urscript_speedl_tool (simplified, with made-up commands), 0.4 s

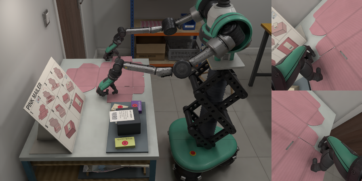R -162 900 1613, 18 98 -1, -98 18 -1, 28, tips 16 17 107, 16 75 107, 6 44 75, -10 40 66, -21 39 60. L -157 896 1195, 18 98 0, 98 -18 2, 28, tips 16 -17 107, 16 -77 108, 6 -44 75, -10 -40 66, -22 -39 60. Base. Camera 901, 0 58 81, 100 0 0

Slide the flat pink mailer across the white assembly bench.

right: speedl(in_tool([-0.001, 0.001, 0.001, 0.00, 0.00, 0.00]), a=5)
right: rq_move(177)
right: set_thumb([0.000, 0.000, 0.000])
right: set_index([-0.001, 0.003, 0.001])
right: set_middle([0.000, 0.000, 0.000])
right: set_ring([0.000, 0.000, 0.000])
right: set_little([0.000, 0.000, 0.000])
left: speedl(in_tool([0.000, -0.003, 0.017, 0.00, 0.00, 0.00]), a=5)
left: rq_move(180)
left: set_thumb([0.000, 0.000, 0.000])
left: set_index([0.000, 0.000, 0.000])
left: set_middle([0.000, 0.000, 0.000])
left: set_ring([0.000, 0.000, 0.000])
left: set_little([0.000, 0.000, 0.000])
set_base([0.000, 0.000, 0.000])
